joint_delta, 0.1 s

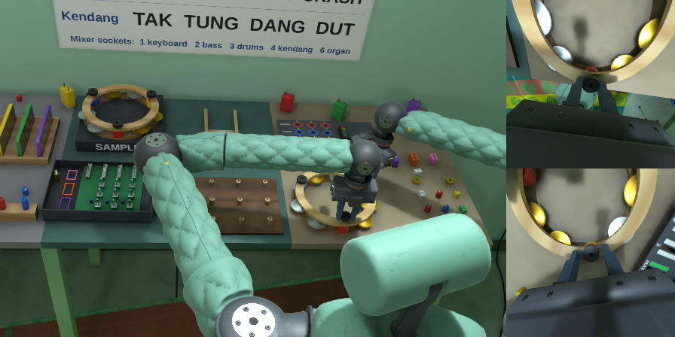R joints 100 31 -101 96 -71 79 108, 776 -32 50, -14 15 -98, 72 70 0, 42. L joints 89 34 -85 122 91 -95 94, 604 21 58, 0 0 -100, 11 -99 0, 28. Torso joints 512. Base. Camera -487 271 1166, 74 1 -67, 10 -99 10

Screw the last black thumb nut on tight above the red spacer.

L498500498500497501500492 B500500500
